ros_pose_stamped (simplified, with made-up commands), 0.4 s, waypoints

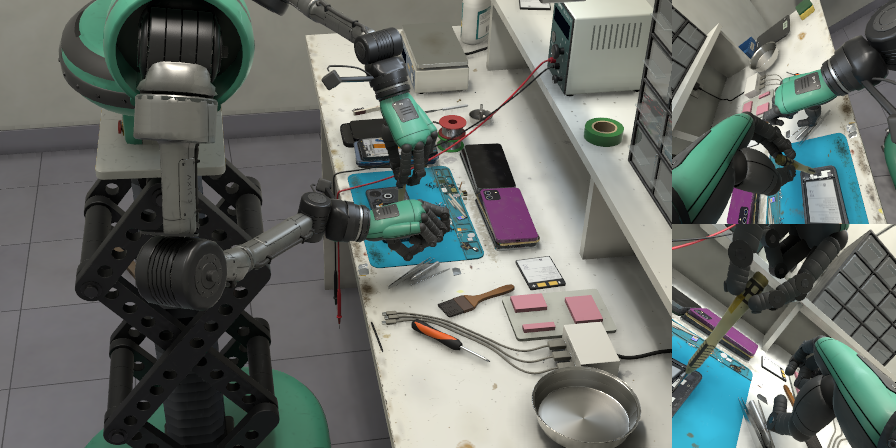R 398 -94 815, 62 1 -79, 79 2 62, 16, tips 17 25 106, 17 68 107, 6 44 74, -10 41 66, -21 39 60. L 359 5 890, 0 3 -100, -38 92 2, 5, tips 14 -38 124, 24 -57 125, 6 -58 124, -10 -43 56, -22 -42 51. Base. Camera 75 -1509 1888, 9 81 -58, 99 -12 -1
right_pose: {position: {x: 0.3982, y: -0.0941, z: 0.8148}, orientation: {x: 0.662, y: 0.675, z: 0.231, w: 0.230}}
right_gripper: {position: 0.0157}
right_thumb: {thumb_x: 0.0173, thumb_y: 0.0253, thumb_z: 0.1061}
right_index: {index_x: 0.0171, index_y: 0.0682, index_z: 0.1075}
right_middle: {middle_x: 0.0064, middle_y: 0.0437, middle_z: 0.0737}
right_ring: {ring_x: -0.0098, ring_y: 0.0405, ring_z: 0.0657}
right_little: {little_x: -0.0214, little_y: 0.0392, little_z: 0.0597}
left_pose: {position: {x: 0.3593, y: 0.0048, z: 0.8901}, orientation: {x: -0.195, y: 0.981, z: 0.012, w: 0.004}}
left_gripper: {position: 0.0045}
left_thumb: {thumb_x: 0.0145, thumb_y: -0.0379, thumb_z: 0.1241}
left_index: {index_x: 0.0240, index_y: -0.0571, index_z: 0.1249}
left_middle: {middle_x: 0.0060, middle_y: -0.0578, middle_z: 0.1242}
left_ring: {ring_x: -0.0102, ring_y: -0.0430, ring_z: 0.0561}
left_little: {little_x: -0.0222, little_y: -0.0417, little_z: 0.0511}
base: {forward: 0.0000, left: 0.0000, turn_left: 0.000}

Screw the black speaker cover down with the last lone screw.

right_pose: {position: {x: 0.3983, y: -0.0938, z: 0.8151}, orientation: {x: 0.662, y: 0.675, z: 0.231, w: 0.230}}
right_thumb: {thumb_x: 0.0174, thumb_y: 0.0248, thumb_z: 0.1067}
right_index: {index_x: 0.0173, index_y: 0.0683, index_z: 0.1079}
right_middle: {middle_x: 0.0064, middle_y: 0.0436, middle_z: 0.0729}
right_ring: {ring_x: -0.0098, ring_y: 0.0406, ring_z: 0.0659}
right_little: {little_x: -0.0213, little_y: 0.0394, little_z: 0.0595}
left_pose: {position: {x: 0.3587, y: 0.0033, z: 0.8889}, orientation: {x: -0.024, y: 1.000, z: 0.008, w: 0.003}}
left_gripper: {position: 0.0000}
left_thumb: {thumb_x: 0.0157, thumb_y: -0.0477, thumb_z: 0.1211}
left_index: {index_x: 0.0222, index_y: -0.0505, index_z: 0.1230}
left_middle: {middle_x: 0.0059, middle_y: -0.0533, middle_z: 0.1223}
left_ring: {ring_x: -0.0103, ring_y: -0.0432, ring_z: 0.0560}
left_little: {little_x: -0.0216, little_y: -0.0419, little_z: 0.0518}
base: {forward: -0.0002, left: 0.0000, turn_left: 0.000}
